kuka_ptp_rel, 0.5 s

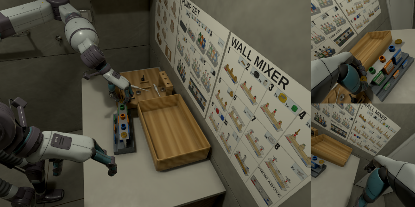R joints 61 61 -17 125 61 -99 38, 613 -354 1210, 1 0 -100, 100 0 1, 119, tips 21 -14 152, 30 130 154, 6 130 154. L joints 115 49 -107 116 55 -58 65, 688 124 1025, -2 1 -100, -97 25 2, 18, tips 22 -40 153, 33 -79 154, 9 -78 154. Torso joints 514. Camera 765 -637 1711, 10 72 -69, 99 -11 2

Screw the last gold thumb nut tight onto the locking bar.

R: PTP_REL {A1 -0.14, A2 0.05, A3 0.03, A4 -0.06, A5 0.00, A6 0.12, A7 -0.05}
L: PTP_REL {A1 -4.55, A2 -0.63, A3 5.46, A4 0.82, A5 -3.92, A6 -8.27, A7 7.63}
L: GRIP(19.9)
L: SET_thumb({thumb_x 1.4, thumb_y 10.7, thumb_z 2.9})
L: SET_index({index_x 0.5, index_y -3.2, index_z 0.8})
L: SET_middle({middle_x 0.3, middle_y -6.3, middle_z 1.9})
